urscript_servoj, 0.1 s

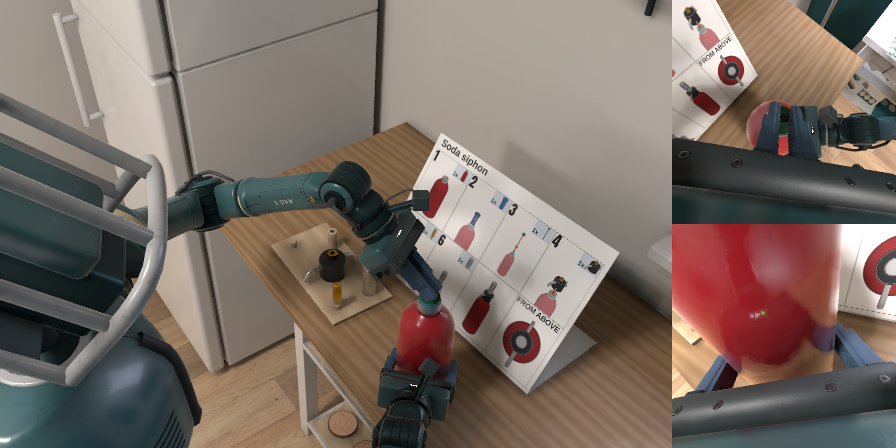R joints 48 3 -79 64 -137 7 5, 536 190 64, 47 82 -32, 87 -50 0, 91. L joints 45 49 -33 112 -113 73 3, 530 184 260, 53 -47 -71, -65 -76 0, 11. Torso joints 436. Base. Camera 210 -507 1075, 18 72 -67, 97 -24 0
servoj([0.8338, 0.0571, -1.3776, 1.1147, -2.3907, 0.1283, 0.0952]) # right
rq_move(43) # right
servoj([0.7932, 0.8516, -0.5763, 1.9611, -1.9673, 1.2664, 0.0561]) # left
rq_move(230) # left
set_torso([0.436])
set_base([0.000, 0.000, 0.0000])

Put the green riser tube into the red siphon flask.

servoj([0.8306, 0.0574, -1.3726, 1.1171, -2.3986, 0.1307, 0.0911]) # right
rq_move(70) # right
servoj([0.7902, 0.8515, -0.5772, 1.9658, -1.9772, 1.2656, 0.0681]) # left
rq_move(191) # left
set_base([0.000, 0.000, 0.0001])
